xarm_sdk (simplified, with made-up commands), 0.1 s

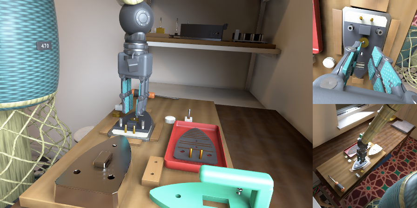R 559 -57 81, 0 0 -100, -100 -3 0, 28. Camera 798 -593 280, -29 90 -31, 94 32 5
arm.set_servo_cartesian([559.4, -57.4, 81.0, 180.0, 0.0, -88.5])
arm.set_gripper_position(209)

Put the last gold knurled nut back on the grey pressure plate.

arm.set_servo_cartesian([525.4, -34.0, 87.8, 180.1, -0.5, -85.0])
arm.set_gripper_position(262)
